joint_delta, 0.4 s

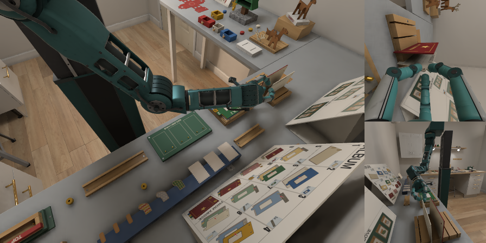R joints -70 29 66 40 -76 -18, 153 622 98, -23 94 -26, 48 34 81, 16, tips 0 -17 152, 14 8 153, -14 8 152. Torso joints 727. Base. Camera 507 119 607, -53 21 -82, 37 93 -1

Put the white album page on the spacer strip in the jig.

R483550397505551479501t500500500i500500500m500500500 B500500500
